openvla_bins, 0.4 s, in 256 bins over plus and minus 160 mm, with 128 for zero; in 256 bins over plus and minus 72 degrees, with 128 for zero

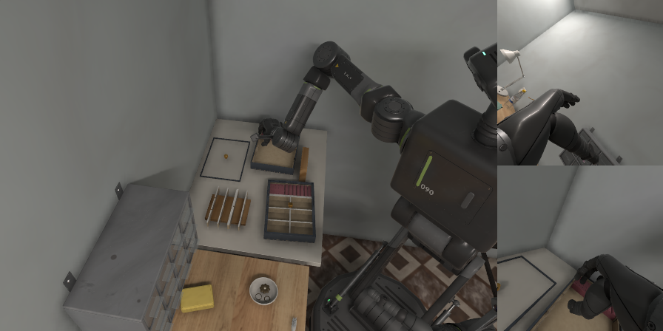R 57 -116 1487, -24 35 91, -7 -94 34, 37, tips 15 15 124, 24 67 126, 7 67 125, -10 40 66, -21 40 59. L 191 242 595, -85 -46 24, 42 -35 84, 96, tips 15 12 123, 21 -106 124, 4 -106 125, -13 -107 122, -28 -104 102. Camera 1075, 0 -70 -72

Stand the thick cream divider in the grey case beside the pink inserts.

112 159 96 123 113 105 61 128 136 127 128 125 127 128 125 127 128 128 128 128 128 127 128 128 128 128 128 128 255 128 128 128 128 128 128 128 128 128 128 128 128 128 128 128
